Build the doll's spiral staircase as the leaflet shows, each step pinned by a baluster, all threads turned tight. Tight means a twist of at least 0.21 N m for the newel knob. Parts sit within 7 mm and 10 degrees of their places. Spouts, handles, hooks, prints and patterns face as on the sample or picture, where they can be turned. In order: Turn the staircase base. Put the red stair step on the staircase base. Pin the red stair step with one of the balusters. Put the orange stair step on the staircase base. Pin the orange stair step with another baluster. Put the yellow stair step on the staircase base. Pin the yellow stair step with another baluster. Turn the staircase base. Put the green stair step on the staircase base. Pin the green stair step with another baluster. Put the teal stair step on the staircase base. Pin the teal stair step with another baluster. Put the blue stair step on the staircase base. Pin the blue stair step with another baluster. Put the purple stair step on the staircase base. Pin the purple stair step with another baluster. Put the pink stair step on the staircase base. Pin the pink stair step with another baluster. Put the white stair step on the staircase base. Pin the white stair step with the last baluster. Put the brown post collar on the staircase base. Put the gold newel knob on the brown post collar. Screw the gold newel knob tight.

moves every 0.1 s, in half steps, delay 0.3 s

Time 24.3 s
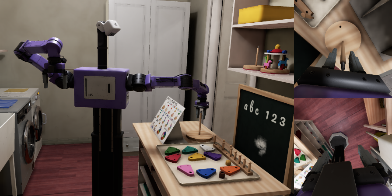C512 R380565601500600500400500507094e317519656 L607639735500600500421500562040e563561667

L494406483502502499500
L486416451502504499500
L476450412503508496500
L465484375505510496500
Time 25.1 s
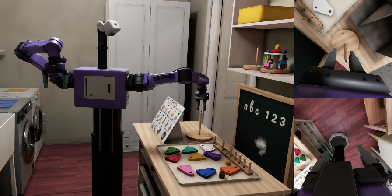C512 R380565601500600500400500507094e317519656 L603620720503600502424501565040e559549652

L439546347504510498500e405478397
L433544353504510498500e397484403
L426544356503510496500e389490411
L416544360503510496500e380490419
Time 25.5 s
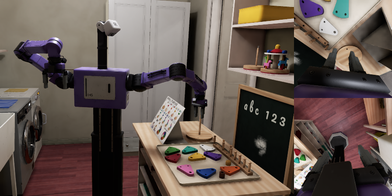C512 R380565601500600500400500507094e317519656 L594627693505600505428500569040e546541631

L410544365503508496540e375492431
L404544371503508496540e369492442
L399544375503510496540e366492455
L395546379505510496516e363494467
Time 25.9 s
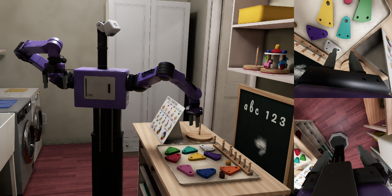C512 R380565601500600500400500507094e317520656 L581635668508599507432500573040e527539615

L392552383505510496500e366502479
L394562387503510496500e377512487
L406576398503510496500e400526490
L421588418503510496500e429542489
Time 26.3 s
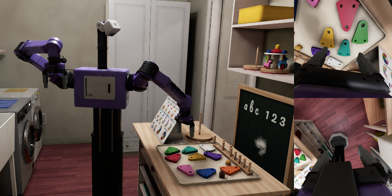C512 R380565601500600500400500507094e317519656 L564642646511599509436500577094e504538606

L446588441503508496500e461548487
L469574466e483546488
L488550484500504500500
L496526495
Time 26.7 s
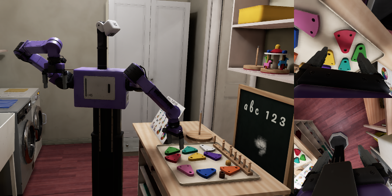C512 R380565601500600500400500507094e317520656 L548656629515598511441500581094e485542604

hold
hold
hold
hold
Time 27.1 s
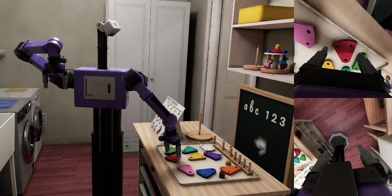C512 R380565601500600500400500507094e317520656 L545664626516598512443499582094e483548602

L502500499
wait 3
L500514500
L501528502
L501540502
L503542501
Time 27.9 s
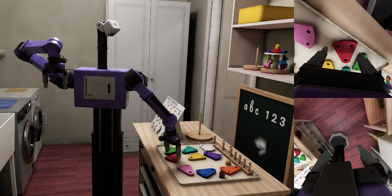C512 R380565601500600500400500507094e317520656 L545664626516598511443500582094e483549602

L502540499
L500534500
L500520500
hold
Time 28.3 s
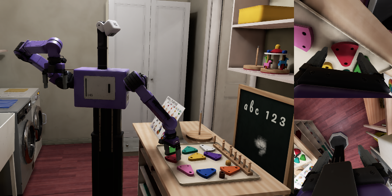C512 R380565601500600500400500507094e317520656 L545670626516598511443500582094e485553601

L500502500
hold
L500500500500500500460
L500500500500500500460
